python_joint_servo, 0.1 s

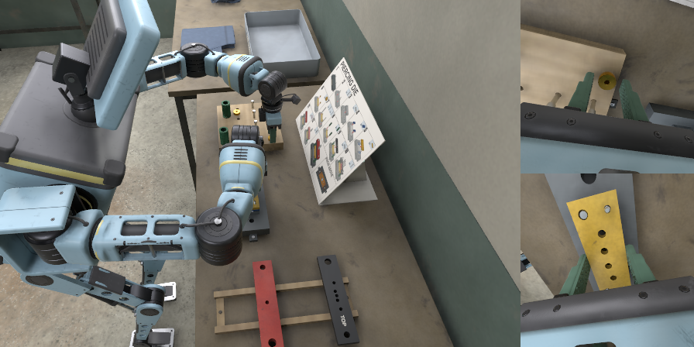R joints 116 11 -90 92 88 -89 -10, 481 11 887, 0 0 -100, 100 1 0, 52. L joints 111 39 -83 84 84 -92 44, 585 248 880, 0 0 -100, 0 -100 0, 39. Torso joints 382. Base. Camera 446 -709 1757, 7 66 -75, 99 -11 -1
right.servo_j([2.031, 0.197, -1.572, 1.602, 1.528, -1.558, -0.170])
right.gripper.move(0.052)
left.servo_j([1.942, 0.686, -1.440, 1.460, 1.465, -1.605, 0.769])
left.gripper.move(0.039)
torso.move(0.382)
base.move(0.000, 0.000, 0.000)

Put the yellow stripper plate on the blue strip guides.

right.servo_j([2.031, 0.198, -1.572, 1.604, 1.527, -1.557, -0.170])
right.gripper.move(0.042)
left.servo_j([1.927, 0.685, -1.443, 1.459, 1.454, -1.590, 0.768])
